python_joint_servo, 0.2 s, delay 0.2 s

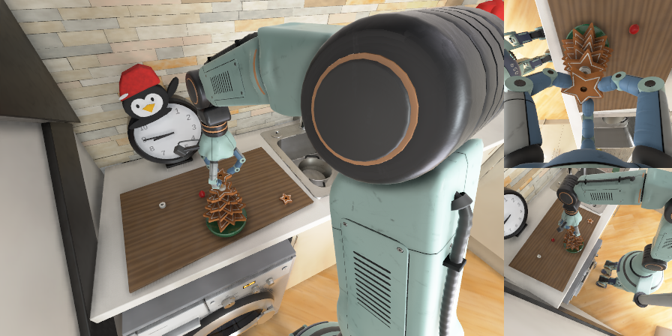R joints -5 9 96 0 68 43, 450 42 1124, -1 0 -100, 79 -61 -1, 36, tips 0 -31 133, 20 12 132, -21 12 132. Torso joints 282. Base. Camera 45 169 1539, 64 -36 -68, -49 -87 0
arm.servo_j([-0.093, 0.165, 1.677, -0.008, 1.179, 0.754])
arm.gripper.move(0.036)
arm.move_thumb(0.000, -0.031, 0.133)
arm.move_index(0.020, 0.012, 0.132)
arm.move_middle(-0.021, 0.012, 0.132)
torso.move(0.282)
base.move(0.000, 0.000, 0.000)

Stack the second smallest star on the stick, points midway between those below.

arm.servo_j([-0.092, 0.190, 1.732, -0.009, 1.099, 0.752])
arm.gripper.move(0.021)
arm.move_thumb(0.000, -0.025, 0.131)
arm.move_index(0.018, 0.007, 0.130)
arm.move_middle(-0.019, 0.008, 0.130)
